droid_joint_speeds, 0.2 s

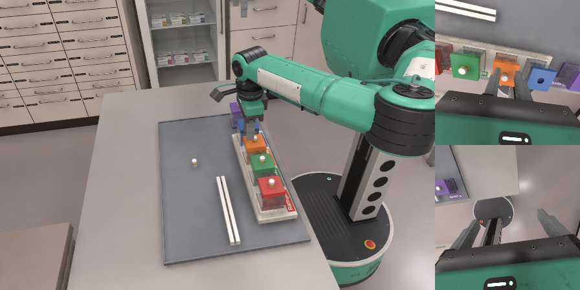R joints 123 61 -93 124 -62 102 -114, 415 -268 316, 0 0 -100, 0 -100 0, 110. L joints 105 48 -104 117 -83 83 -114, 505 205 138, 0 0 -100, -2 -100 0, 27. Torso joints 665. Base. Camera 709 896 716, -12 -74 -66, -98 19 -3

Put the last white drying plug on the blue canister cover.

[0.00, 0.00, 0.00, 0.01, 0.00, -0.01, 0.01, 0.00, -0.26, -0.31, -0.01, -0.61, -0.13, -0.12, -0.28, 0.73, 0.004, 0.000, 0.000, 0.00]
